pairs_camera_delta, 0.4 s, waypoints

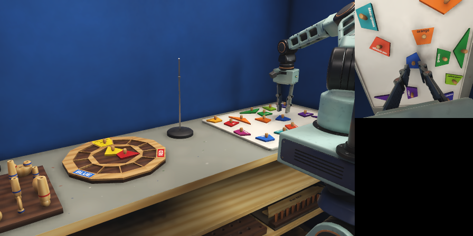R 499 -49 1412, 5 94 33, -69 -21 70, 29. Base. Camera 448, -2 -95 -30

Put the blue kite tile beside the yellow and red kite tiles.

position x=+0 y=+27 z=+8 rotation rx=+0.2 ry=-0.1 rz=-0.1 | base forward=+0 left=+0 turn_left=+0.0
